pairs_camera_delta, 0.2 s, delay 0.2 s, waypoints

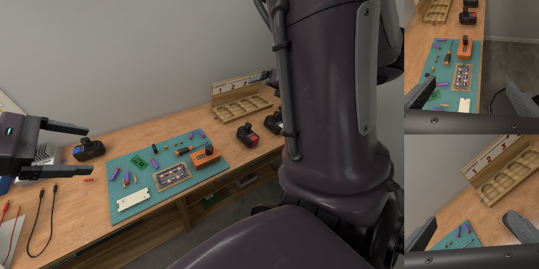R 227 -173 533, -28 -17 94, 91 26 32, 110. L -267 32 332, 61 18 77, 50 67 -55, 110. Base. Head -35 45. Camera 1545, 0 -70 -72

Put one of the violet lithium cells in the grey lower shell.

R: position x=+2 y=+1 z=-1 rotation rx=+0.2 ry=-0.1 rz=+0.0 | L: position x=+3 y=+0 z=-3 rotation rx=+0.2 ry=-0.1 rz=+0.0 | base forward=+45 left=-68 turn_left=-5.9
